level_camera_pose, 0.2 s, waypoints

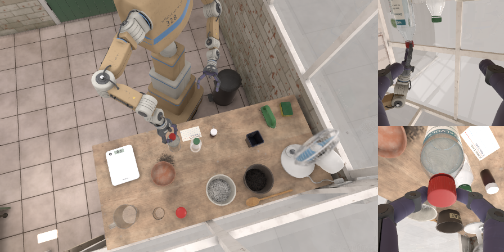R -72 1141 305, 30 94 -17, 50 -1 87, 26, tips 0 -21 145, 0 22 146. L 127 1215 628, -17 0 -99, 99 0 -17, 96, tips 0 57 146, 0 -56 147. Camera 2291, 1 95 30, 100 -1 0
R482785326530594483550499587026t500500500i500500500 L532804407483500401599500483096t500500500i500500500

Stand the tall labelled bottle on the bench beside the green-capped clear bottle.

R480789324530594483550500587011t500530485i500456474 L532804407483500401599500483097
